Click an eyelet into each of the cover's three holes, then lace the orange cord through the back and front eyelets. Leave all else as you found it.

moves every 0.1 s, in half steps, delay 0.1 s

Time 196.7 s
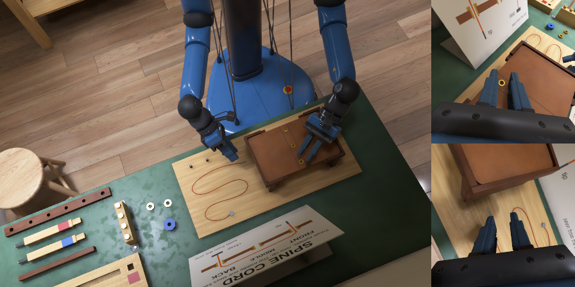C567 R481821370549580464515452413026e456773474 L534804361449558436422499562020e560763478

R498528492546484547500
R499520494540488538500
R499514496534492529500
R498508499524496521500
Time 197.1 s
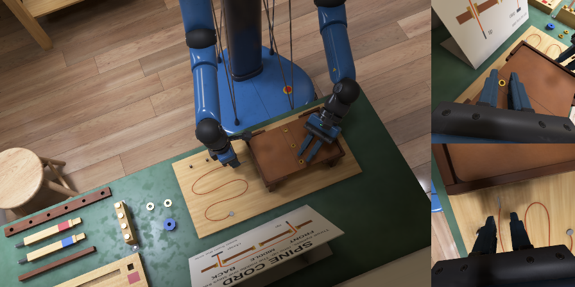C567 R480827368523597498535490407026e459768451 L534804361449558436422499562020e560763478

R498502500511498510500
hold
hold
hold
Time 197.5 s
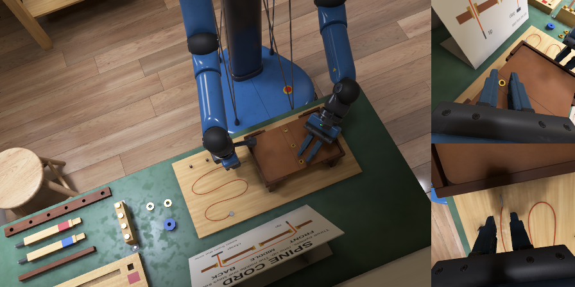C567 R480828368516599506536500407026e461765443 L534804361449558436422499562020e560763478

hold
R509520502495502514500
R514536505492502525500
R512538505491502523500
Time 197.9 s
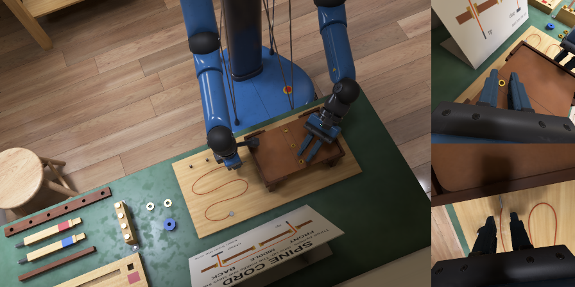C567 R481831368509599504535500407026e462765444 L534804361449558436422499562020e560763478

R507530502493502514500
R502520501
R500510500
R500506500500500500500
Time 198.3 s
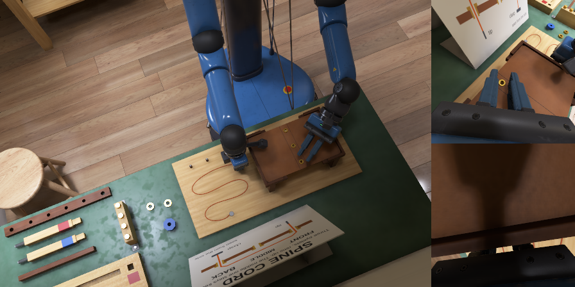C567 R482837369500600500535500406026e465766446 L534804361449558436422499562020e560763478

R500504500
R500502500
hold
hold
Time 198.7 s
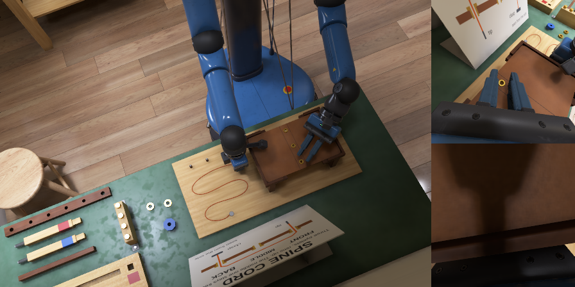C567 R482837368500600500535500406026e465766445 L534804361449558436422499562020e560763478

hold
R500500500500500500497
hold
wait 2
R500500502500500500497
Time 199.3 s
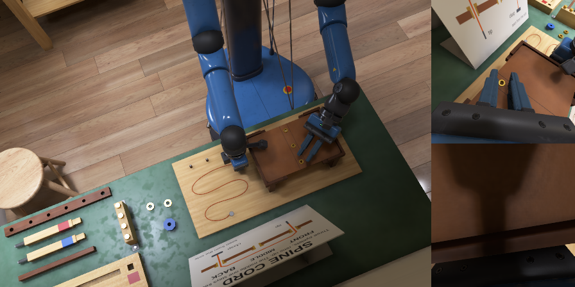C567 R482837368500600500535500406023e465766445 L534804361449558436422499562020e560763478

hold
R498500500500500500497
hold
R500500500500500500497
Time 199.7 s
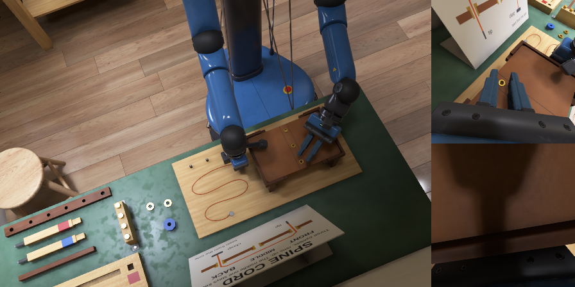C567 R482837369500600500535500406017e465766446 L534804361449558436422499562020e560763478

hold
R500500500500500500497
hold
R500500500500500500497
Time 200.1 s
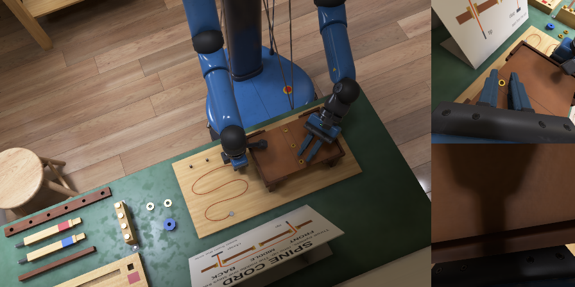C567 R482837369500600500535500406011e465766445 L534804361449558436422499562020e560763478

hold
R500500500500500500497
hold
hold
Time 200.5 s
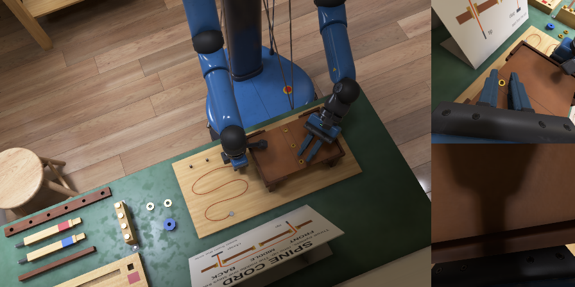C567 R482837368500600500535500406003e465766445 L534804361449558436422499562020e560763478

hold
hold
R500500500500500500506
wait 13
R500496500
R500490500
R497480503
R491470506498500499500
R489474513488504495500
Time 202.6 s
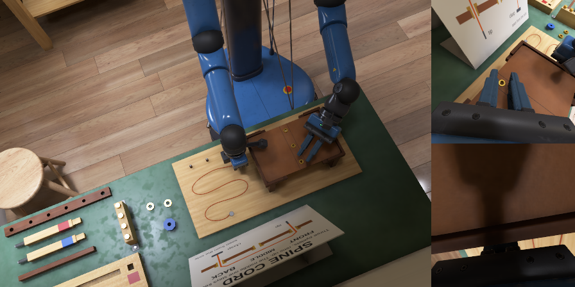C567 R482835369500600500535500406003e465766446 L534804361449558436422499562020e560763478

R491484521477510489500
R489490529464520478500
R485490539453530468500
R485488551451540460500
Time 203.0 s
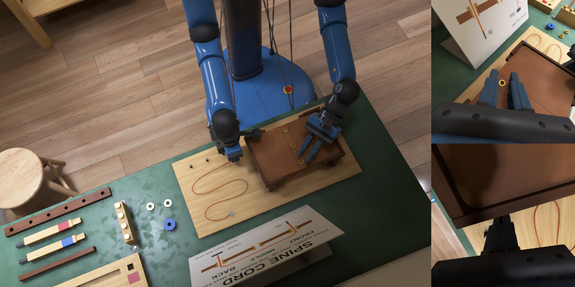C567 R480831373509598483526481405003e460771461 L534804361449558437422499562020e560763478

R491488558452546454500
R506488560455548449500
R524488558460546444500
R543488551463542441500
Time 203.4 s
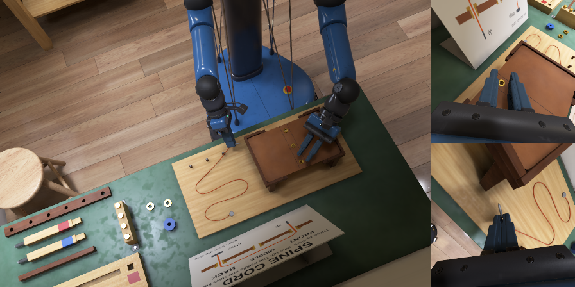C567 R478828385526579445484448416003e455772496 L534804361449558436422499562020e560763478

R557490542467536438500
R555492532475526446500
R546494522482518457500
R544496514485514462500
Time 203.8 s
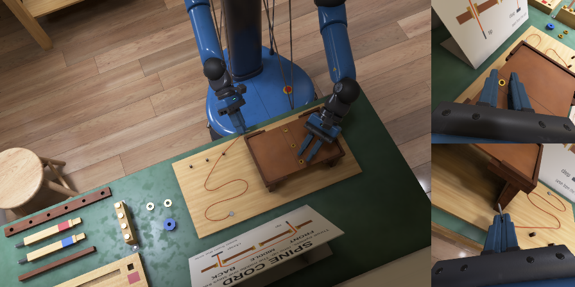C567 R489826394536550421441447439003e448767512 L534804361449558436422499562020e560763478

R544498512487512462500
R552496510486508460500
R558494509485506456500
R562492508484506452500
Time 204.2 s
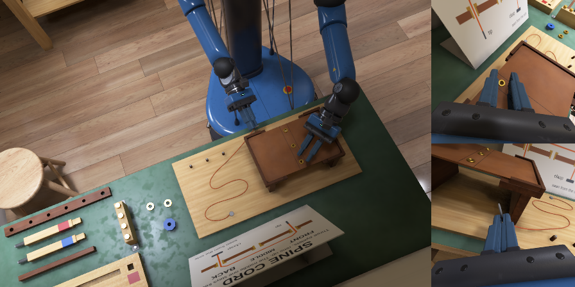C567 R499825396540529413422462451003e442768508 L534804361449558436422499562020e560763478

R567492505484508448500
R568492502484510448500
R558492501488512458500
R541492500491510469500
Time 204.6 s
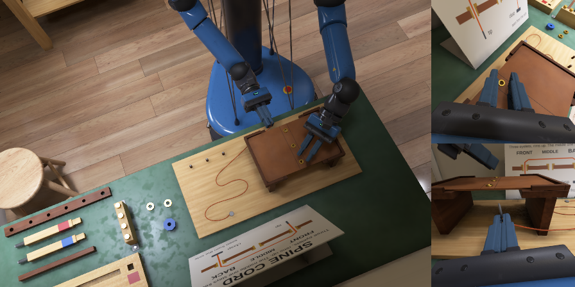C567 R513824398540502409409489460003e444772493 L534804361449558436422499562020e560763478

R521494501
R504498501499500496500
hold
hold
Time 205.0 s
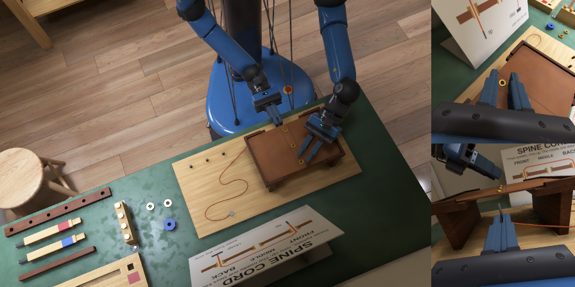C567 R519823398536493407407500464003e449773486 L534804361449558436422499562020e560763478

hold
R502500500
hold
hold
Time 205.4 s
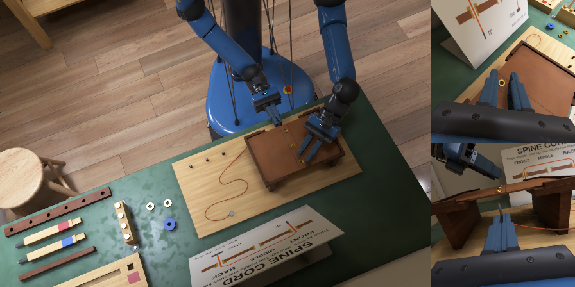C567 R519823398536493407407500464003e449773486 L534804361449558436422499562020e560763478

hold
hold
hold
hold
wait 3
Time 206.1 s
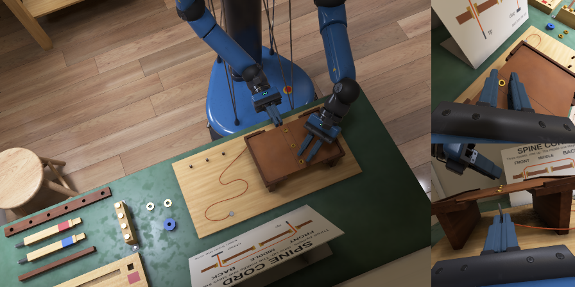C567 R519823398536493407407500464003e449773486 L534804361449558436422499562020e560763478

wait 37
R501498496 L500500498500500500497
R509496477502500501500 L493506496
R518494455504502501500 L488510493498500500500
R526494436507502502500 L488514493
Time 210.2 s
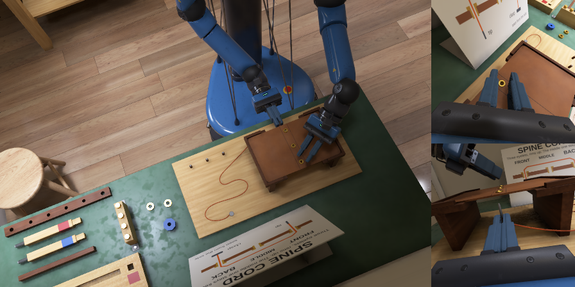C567 R519823396536494407407500464003e450773486 L533804360449558437422499562020e559762477

R529498425507500504500 L491516496
R531500423 L495514497500502498500
R529500423 L500508500
R529498423 L500504500500500500500
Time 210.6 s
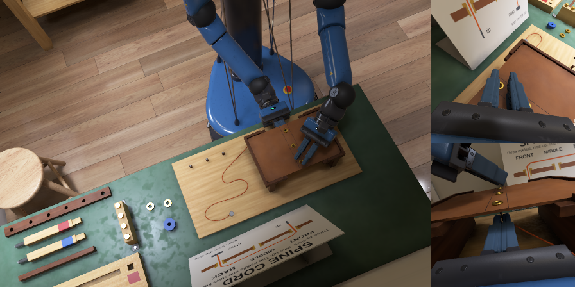C567 R526822380536498407407500464003e460773478 L531808359449557436422500563017e559762476

R529500425
R524500439
R518500455
R510498473 L500498502
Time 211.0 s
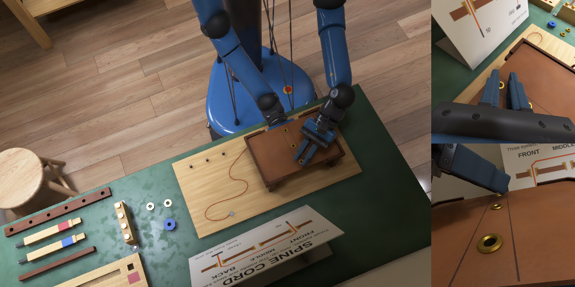C567 R532822364536498407407500464003e471771464 L531808359449557436422500563017e559761475

R504496489
R501494498498500499500
R500490500495500497500
R500488500495500497500
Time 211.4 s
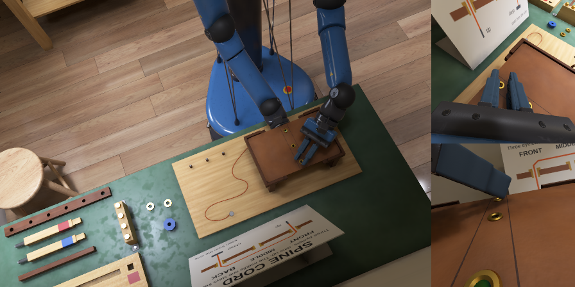C567 R533821360536498407407500464003e474769461 L531808359449557436422500563017e559762476

R500488498496500499500
R501488498493500498500
R500488500491500496500
R500488500491500498500
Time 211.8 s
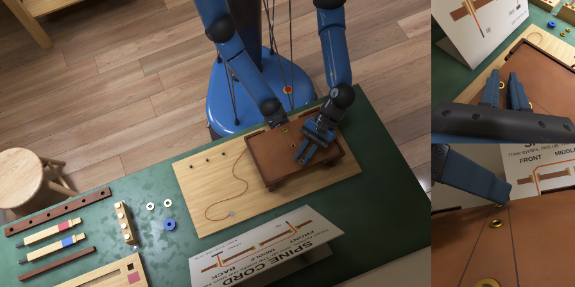C567 R533819360536493407407500464003e474769460 L531808359449557436422500563017e559762476

R500490500493500498500
hold
hold
hold
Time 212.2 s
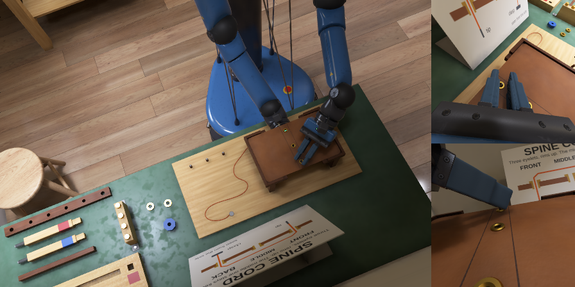C567 R533817360536488407407500464003e476768458 L531808359449557436422500563017e559762476

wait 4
L500500500500500500496
hold
hold
L500498500500500500496
hold
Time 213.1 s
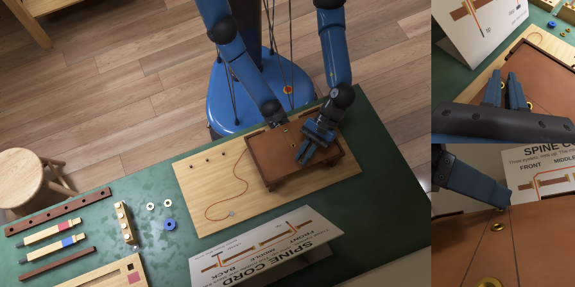C567 R533817360536488407407500464003e476768458 L531808359449557436422500563010e559761476

L500500500500500500497
hold
L500500500498500500497
hold
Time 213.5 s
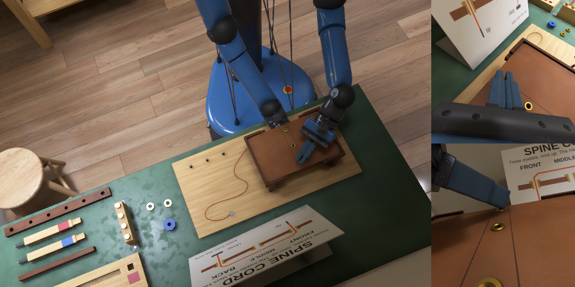C567 R533817360536488407407500464003e476768458 L531808359449557436422500563004e559761475

L499498502500500500500
hold
L498500500
L500500500500500500505
hold
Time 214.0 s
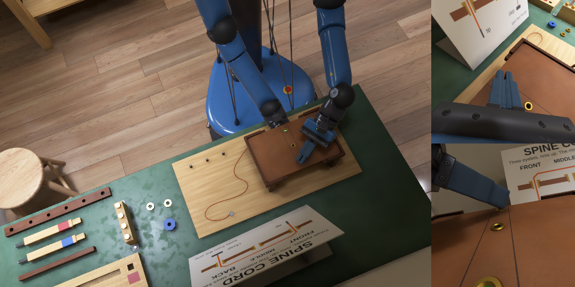C567 R533817360536488407407500464003e476768458 L531808359449557436422501563003e559762476

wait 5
R500498500500500500519
hold
hold
hold
hold
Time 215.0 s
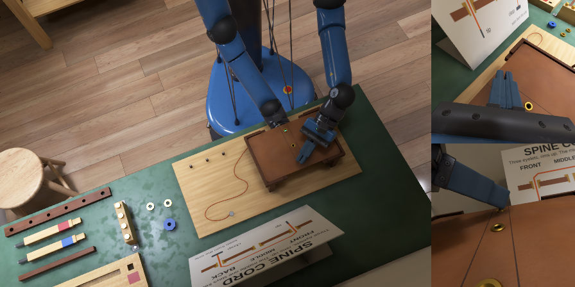C567 R533817360536488407407500464017e475768458 L531808359449557436422501563003e559762476

L500498500500500500505
L500492500
L500478500
R500502500 L498464500
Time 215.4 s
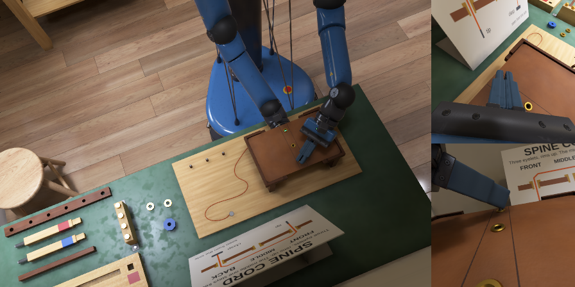C567 R533817360536488407407500464022e475768458 L531807359449557436422501563003e559762476

R500510500507500502500 L498454500
R499516502512500505500 L500450502
R499522504514500505500 L499450504
R495522514511500504500 L498452507
